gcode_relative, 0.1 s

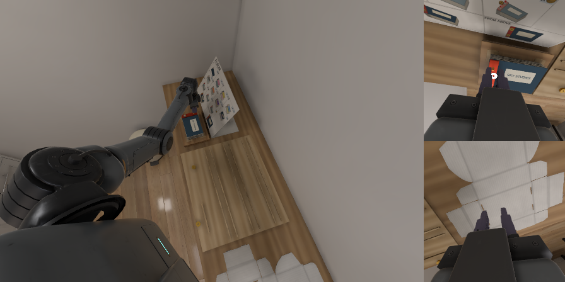R 140 -358 160, 3 -20 -98, -55 -82 15, 30. L 517 545 123, 0 0 -100, -45 -89 0, 14. Base. Head 47 66. Camera 201 44 942, 28 30 -91, 73 -68 0

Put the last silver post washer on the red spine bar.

T2 G91 G1 X0.0 Y0.0 Z0.0 A0.0 B0.0 C0.0 S11.5
